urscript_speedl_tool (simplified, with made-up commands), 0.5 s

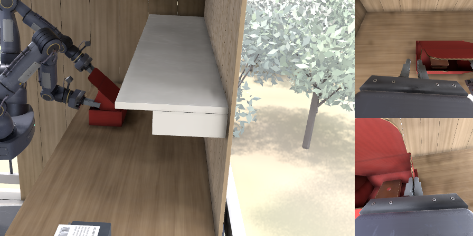R -327 737 1917, 97 22 -5, -6 4 -100, 2. L -361 673 2147, 73 68 -1, -8 7 -99, 18. Base. Camera 836, 2 38 93, 100 -5 0

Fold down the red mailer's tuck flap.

right: speedl(in_tool([0.000, -0.001, 0.000, 0.00, 0.00, 0.00]), a=5)
right: rq_move(246)
left: speedl(in_tool([0.068, -0.035, -0.042, -0.13, -0.33, 0.56]), a=5)
left: rq_move(212)
set_base([0.000, 0.000, 0.000])
